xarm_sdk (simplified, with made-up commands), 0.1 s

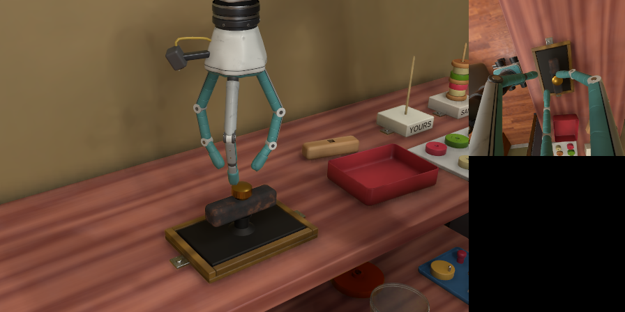R 460 129 150, 0 0 -100, 71 -70 0, 46, tips 0 -29 199, 25 15 199, -25 15 199. Camera -106 564 526, 71 -54 -45, -61 -79 0
arm.set_servo_cartesian([459.5, 129.2, 149.6, -180.0, 0.1, 45.3])
arm.set_gripper_position(224)
arm.move_thumb(0.0, -29.4, 199.1)
arm.move_index(25.5, 14.8, 199.4)
arm.move_middle(-25.5, 14.8, 199.4)

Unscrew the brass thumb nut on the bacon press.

arm.set_servo_cartesian([473.6, 112.1, 135.7, -179.9, 0.1, 33.8])
arm.set_gripper_position(227)
arm.move_thumb(0.0, -29.3, 199.1)
arm.move_index(25.9, 14.4, 199.0)
arm.move_middle(-25.9, 14.3, 199.0)
